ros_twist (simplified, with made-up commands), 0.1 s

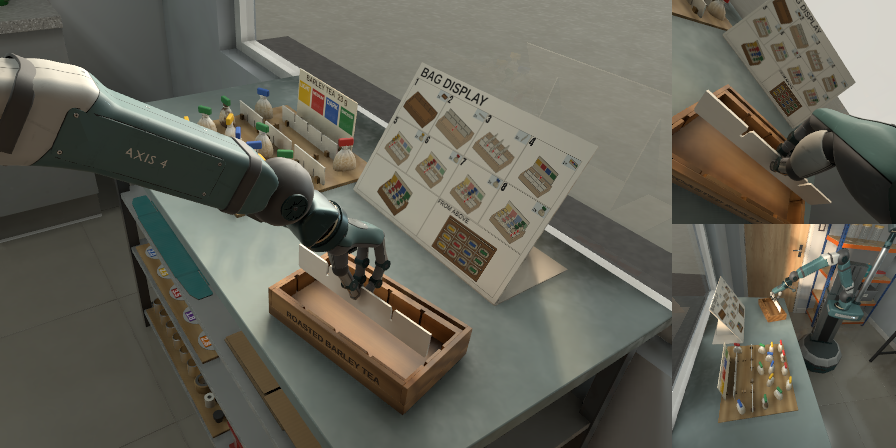R 203 -601 112, -10 -11 -99, 37 -93 7, 0, tips 15 38 125, 21 51 126, 4 53 124. Base. Camera -355 -358 642, 77 -28 -57, -31 -95 5

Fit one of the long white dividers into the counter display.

twist: {linear: {x: 0.002, y: 0.002, z: -0.053}, angular: {x: -0.05, y: 0.06, z: 0.10}}
gripper: {position: 0.000}
thumb: {thumb_x: 0.000, thumb_y: 0.000, thumb_z: 0.000}
index: {index_x: 0.000, index_y: 0.000, index_z: 0.000}
middle: {middle_x: 0.000, middle_y: 0.000, middle_z: 0.000}
cmd_vel: {linear: {x: 0.000, y: 0.000}, angular: {z: 0.00}}
